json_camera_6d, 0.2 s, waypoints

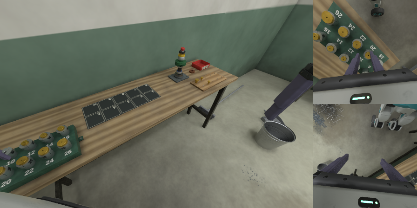R 361 35 285, 0 72 70, -98 -14 15, 128. L -568 217 414, -1 72 69, -5 69 -72, 40. Base. Camera 549, 0 -72 -70
{"right": {"position": [0.361, 0.035, 0.285], "rotation": [-0.206, 0.683, -0.701, -0.979, -0.145, 0.147], "gripper": 0.128}, "left": {"position": [-0.568, 0.217, 0.414], "rotation": [0.998, 0.042, -0.035, -0.055, 0.692, -0.720], "gripper": 0.040}, "base": [0.000, 0.000, 0.000]}

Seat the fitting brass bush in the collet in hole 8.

{"right": {"position": [0.361, 0.035, 0.285], "rotation": [-0.206, 0.682, -0.701, -0.979, -0.144, 0.147], "gripper": 0.128}, "left": {"position": [-0.541, 0.190, 0.438], "rotation": [0.999, 0.042, -0.035, -0.054, 0.691, -0.721], "gripper": 0.040}, "base": [0.000, 0.000, 0.000]}
